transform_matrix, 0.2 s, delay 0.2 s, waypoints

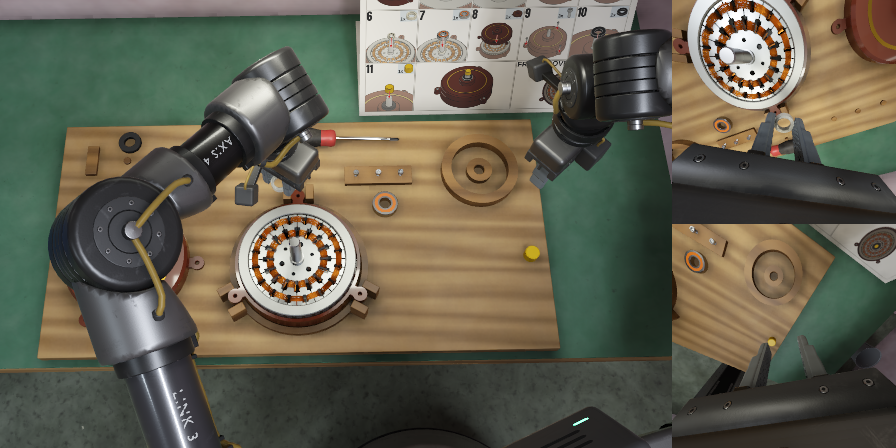R 488 -233 178, 0 1 -100, 46 -89 0, 38. L 591 125 135, 1 0 -100, 76 65 1, 25. Base. Camera 143 167 1088, 35 -10 -93, -27 -96 0
right matrix: 0.886 0.464 0.003 0.488 0.464 -0.886 0.005 -0.233 0.005 -0.003 -1.000 0.178; gripper: 0.038
left matrix: -0.650 0.760 0.014 0.591 0.760 0.650 0.001 0.125 -0.009 0.011 -1.000 0.135; gripper: 0.025
base: 0.000 0.000 0.000

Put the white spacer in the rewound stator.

right matrix: 0.886 0.463 -0.003 0.470 0.463 -0.886 0.002 -0.254 -0.002 -0.003 -1.000 0.178
left matrix: -0.650 0.760 0.004 0.545 0.760 0.650 -0.001 0.126 -0.003 0.002 -1.000 0.158; gripper: 0.001
